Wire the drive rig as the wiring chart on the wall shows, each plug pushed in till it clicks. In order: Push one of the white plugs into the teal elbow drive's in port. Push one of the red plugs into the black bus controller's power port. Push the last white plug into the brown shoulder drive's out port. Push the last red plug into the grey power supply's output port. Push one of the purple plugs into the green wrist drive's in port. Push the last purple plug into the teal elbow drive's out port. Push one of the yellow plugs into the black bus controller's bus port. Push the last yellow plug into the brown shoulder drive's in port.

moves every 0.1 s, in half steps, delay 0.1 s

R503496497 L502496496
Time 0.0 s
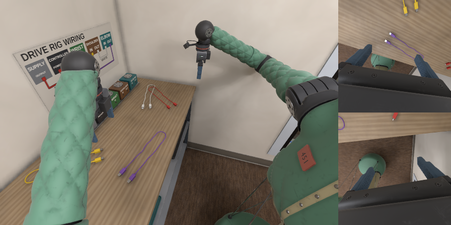C539 R544598452500600500518500598110e653598482 L444596344500600500518500598110e467592231

B502501496
R501496498 B507504487
L503498499 B513508475
B520512462
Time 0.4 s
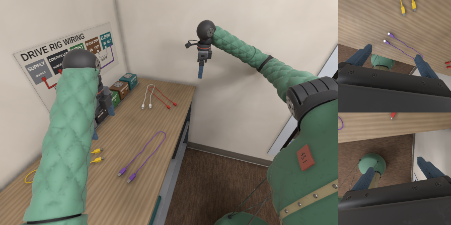C539 R547598455500600500522500598110e657597480 L443596350500600500522500598110e462592236

L499500497 B526515451
B530517443
B534519435
B536520431
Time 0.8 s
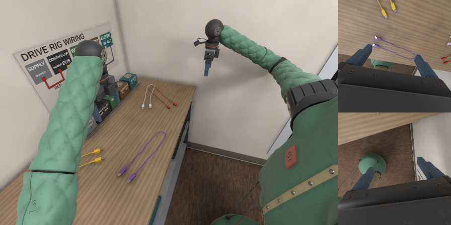C539 R561598462500600500538500593110e675597468 L441597376500600500538500593110e441593261

B537520429
B538521428
B537520431
R500496496 B533518439
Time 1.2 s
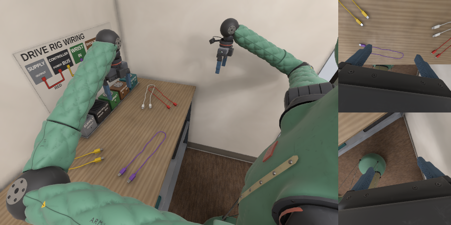C539 R581598467500600500556500583110e694598450 L446597408500600500556500583110e422592295

B529516446
B523513456
B516510468
B510506480
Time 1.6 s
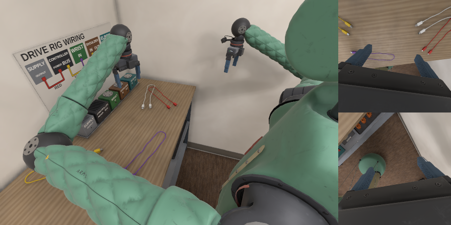C539 R595598468500600500567500575110e704598436 L453597428500600499567500575110e414592319

hold
hold
hold
hold
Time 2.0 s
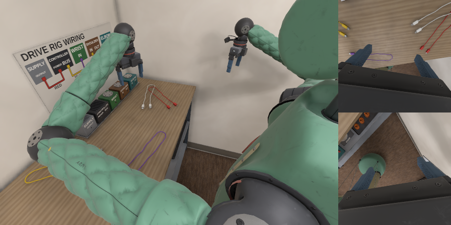C539 R596598468500600500568500574110e705598434 L454596430500600500568500574110e413592322

hold
hold
hold
R502498496
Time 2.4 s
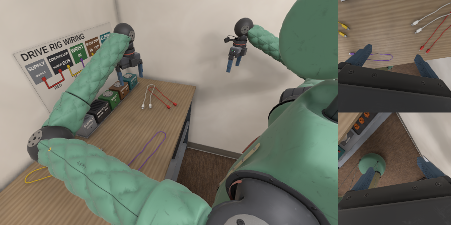C539 R596598468500600500568500574110e704598435 L453597430500600500567500574110e413592322

R501500498499498502500
R498502499
R498502499497498501500
R497504501497496501500e496502505
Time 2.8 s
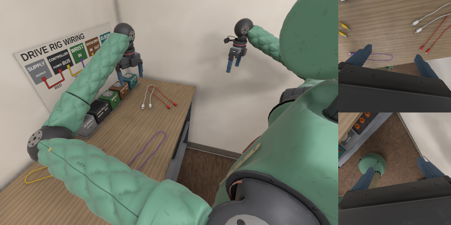C539 R596599468499600499567502575110e705598434 L454596430500600500567500574110e413592322

R497506501497494503500e494508504
R496508500497494503500
R495510502497494503500e493506506
R494510504496494505500e494510504
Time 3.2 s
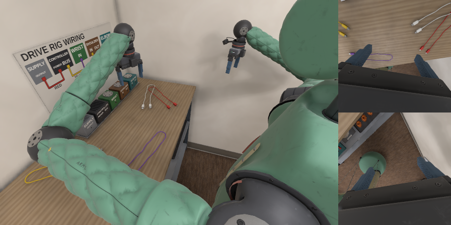C539 R595602470498600496563505577110e704601435 L454596430500600500567500574110e413593322

R494512504496494505500e492514503
R492514503496492505500e491508505
R490516502495490507500e491510505
R490516504493490506500e491510507
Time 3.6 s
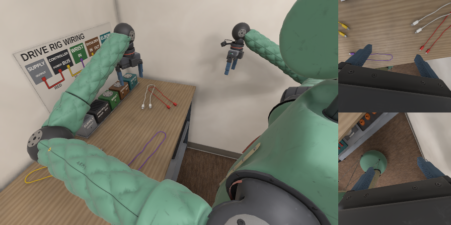C539 R593605471494599492558510581110e702605435 L454597430500600500567500574110e413593322

R489516506493490506500e489516506
R487520505494488508500e487516505
R483522504494488508500e487520505
R481522505494486508500e483516510
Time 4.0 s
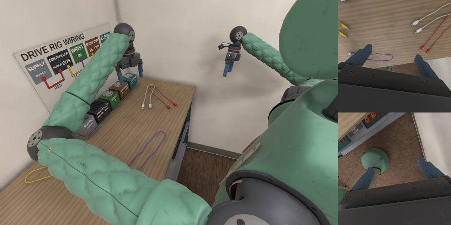C539 R590610473490598486550517585110e700611435 L454597430500600500567500574110e413592321

R478522506494486508500e483516510
R476524505492486509500e483518510
R472526503492484509500e480522511
R471526503493484510500e477522512
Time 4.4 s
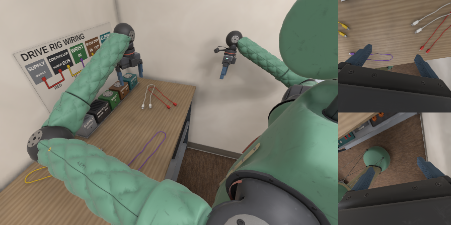C539 R585616475485597479540525588110e696616436 L454597430500600500567500574110e413592321

R468526504495484511500e475522513
R466526503495482511500e472522514
R462526501495482513500e468524514
R458526502495480513500e467522516
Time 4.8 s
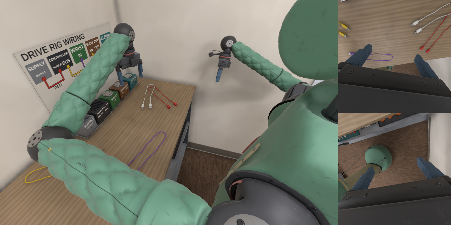C539 R577622476481594472525532591110e690622438 L454596430500600500567500574110e413592322

R454528500495480513500e462522518
R451526498495480513500e459524519
R447526497495478513500e454526522
R444524498496478514500e451526523
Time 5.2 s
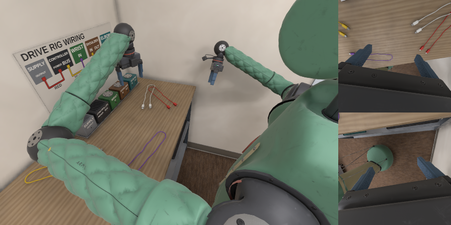C539 R567629476477591465507538592110e683627442 L454597430500600500567500574110e413592321

R441524495496478516500e449526522
R440522494496476516500e445526522
R438520493498476514500e442524523
R434518491498478514500e440520524
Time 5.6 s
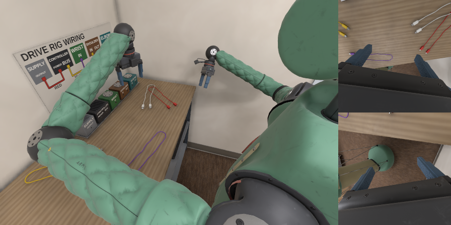C539 R554635476475587458487540591110e673631446 L454596430500600500567500574110e413592322

R431518488498476514500e437520525
R431516488498476514500e435516525
R429514487500476515500e433514526
R427510486501476513500e433510526
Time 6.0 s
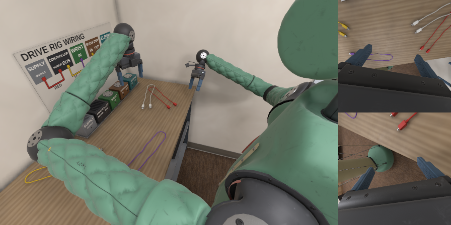C539 R539639474474584452467539586110e662633451 L453596430500600500567500574110e413592322

R426510484501474513500e430508527
R426506484501474513500e428504526
R427506482503476514500e431502525
R427504482503476514500e429500524
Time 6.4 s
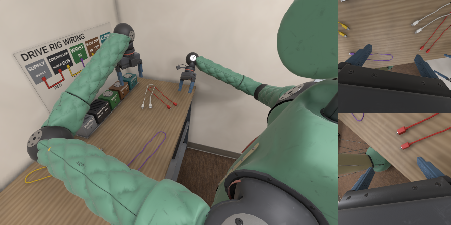C539 R523641471476582447447535578110e649633456 L453596430500600500567500574110e413592322

R428502480503476512500e429496524
R430500481504476510500e429490524
R431500479504476510500e429486524
R434498481504476510500e432484521
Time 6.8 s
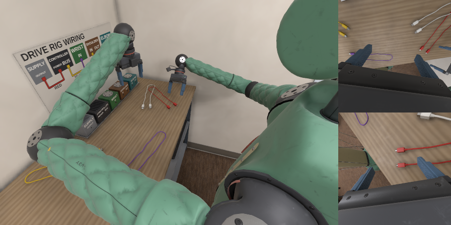C539 R507643467480581445431528567110e635630462 L453596430500600500567500574110e413592322

R437496480506476511500e435482520
R437496480506478511500e433480519 L502496496
R441496481507478509500e433476519
R444494483508478508500e434474517
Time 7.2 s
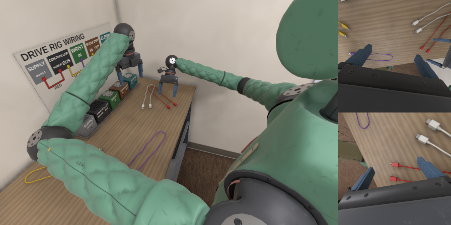C539 R494643463484582445419520555110e623625466 L454596430500600500567500574110e413592322

R446492484508480508500e436472516
R448492484508480508500e437470515
R452492486508480508500e437466515
R455490489508480508500e443466512
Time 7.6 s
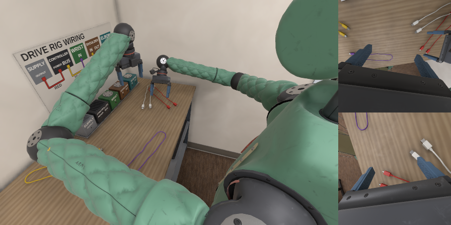C539 R483642461488584447410514542110e612617469 L454596430500600500567500574110e413592322

R456490490508482506500e443468511
R460490492508482506500e444468509
R464490493508482506500e447466508
R466490494507484503500e449464507
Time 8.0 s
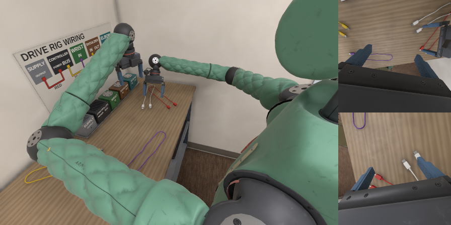C539 R474641460492586450405508530110e604609472 L453596430500600500567500574110e413592322

R468490493507484503500e450466505
R471490496509486504500e453468504
R472488499509486504500e455468503
R475488498507486503500e455466503
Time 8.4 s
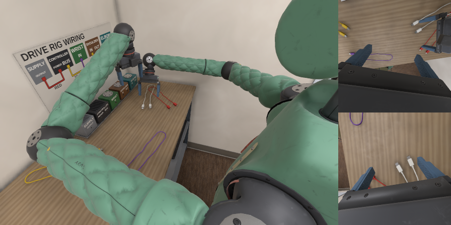C539 R467639459495589454402504519110e596601473 L454596430500600500567500574110e413592322

R478488500507488503500e462470501
R481490503508490501500e463474500
R483490504508490501500e463472500
R484488502508490501500e466476498
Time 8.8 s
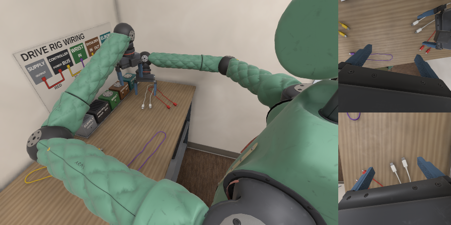C539 R463638460497591459401502511110e591593474 L454596430500600500567500574110e413592322

R486488503506492502500e466478498
R488490503506492502500e468482497
R490490504506494501500e471486496
R491492501504494500500e471486496
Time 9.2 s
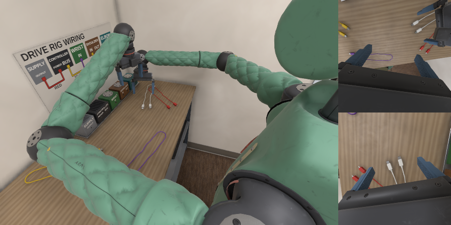C539 R460636461499593463400501505110e588588474 L454596430500600500567500574110e413592322

R493492501504494500500e471490496
R493492501504496502500e477490497
R494492499504496502500
R496492500
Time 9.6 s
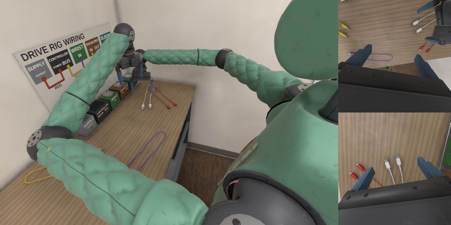C539 R459635462500594465400500501110e586584474 L454596430500600500567500574110e413592322

R498494499502498501500
hold
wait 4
R500494496
hold
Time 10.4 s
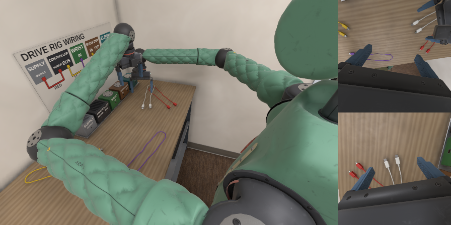C539 R458635462500594465400500500110e585584474 L454596430500600500567500574110e413592322

hold
R502496496
hold
R501496498501500498460
R499516497501500498460
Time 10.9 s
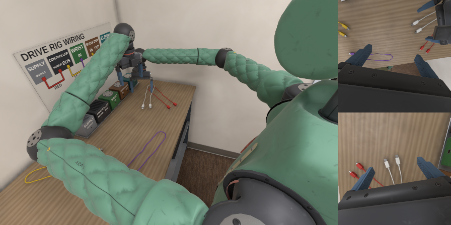C539 R458635462500594466400500500110e585583474 L454596430500600500567500574110e413592322

R496542498500500500460e476524494
R496566500500498500500e477534492
R496574500502498501460e477534492
R496582498502500501466
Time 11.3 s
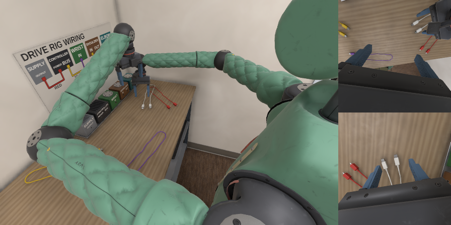C539 R457648463501594466400500499049e584588473 L454596430500600500567500574110e413592322

R498574499
R498558499500500500500
R499542497
R499522497
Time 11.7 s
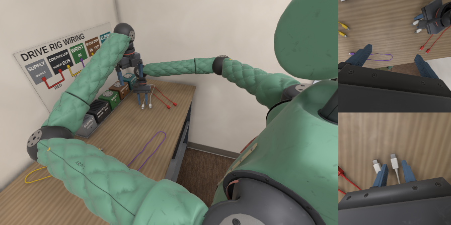C539 R457661463501594466400500499036e583595472 L454596430500600500567500574110e413592322

hold
hold
R501494498502500501464
R501496498
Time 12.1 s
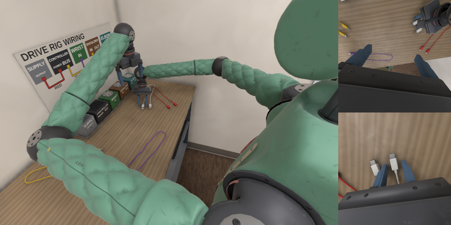C539 R457663463500594466400500499028e583595472 L454596430500600500567500574110e413592322

hold
R500498496
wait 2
R501478503
R502454510500502500500e485482500
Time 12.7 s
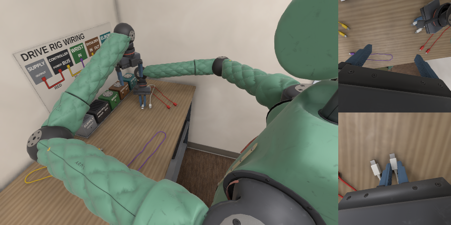C539 R457662463500594466400500499015e583595472 L454596430500600500567500574110e413592322

R501434522500520500500
R499430532500542500500
R499440543500560500500
R499454554500574500500e522488505
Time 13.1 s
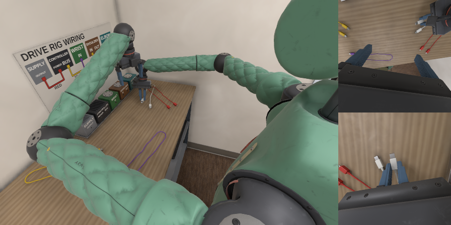C539 R457650469493594467402500520015e588589474 L454596429500600500567500574110e413592322

R498470560500580500500e522486505
R499478565500582500500
R500488565502582501500
R501494568502582501500
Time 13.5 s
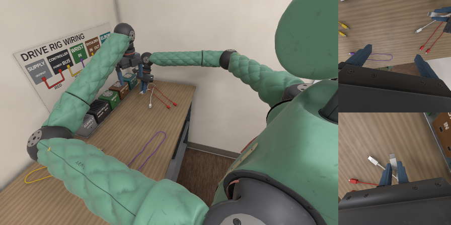C539 R456644483476594476430501571015e596586475 L454596430500600500567500574110e413592322

R499500569502582501500e502498501
R496504570500582500500e494492499
R491506568500582500500
R484508567502582501500
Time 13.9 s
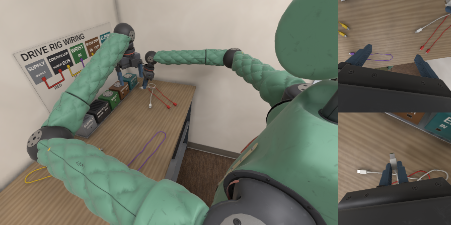C539 R456645498467594494483501599015e598583476 L454596430500600500567500574110e413592322

R470518559503570499500
R456524551503554499500
R454526532503530499500
R462520517
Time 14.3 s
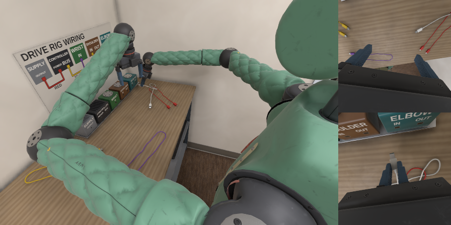C539 R449650511468594510529500596015e588585474 L453596430500600500567500574110e413592322

R479508504
Re470506494
hold
hold
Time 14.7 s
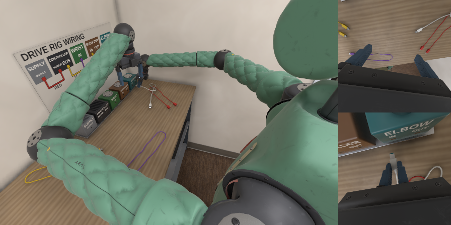C539 R445652512468594511530499595015e585585474 L454596430500600500568500574110e413592322

hold
hold
R499498497
R497498501
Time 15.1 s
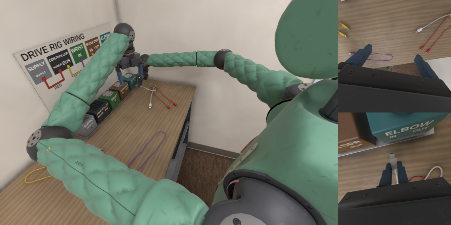C539 R444653512468594511530499595015e585585474 L453596430500600500567500574110e413592322

R494498504
R493500506
R493500506
R494500504
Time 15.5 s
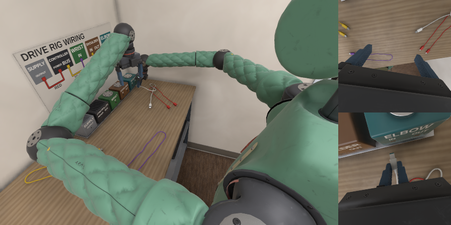C539 R443653514468594511530499595015e583586473 L454596430500600500567500574110e413592322

R492498503
R492498503
R492498503
R492498503
